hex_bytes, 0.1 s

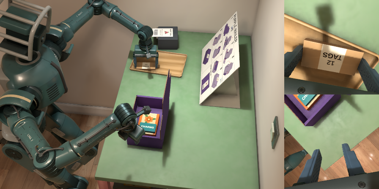R -74 1182 909, 6 96 27, 77 13 -63, 39. L -21 1369 1533, -1 100 0, -100 -1 6, 100. Base. Camera 1391, -2 72 69, 100 3 0

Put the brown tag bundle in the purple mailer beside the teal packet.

800800800800800800A4980C8027768008008001F6800800800
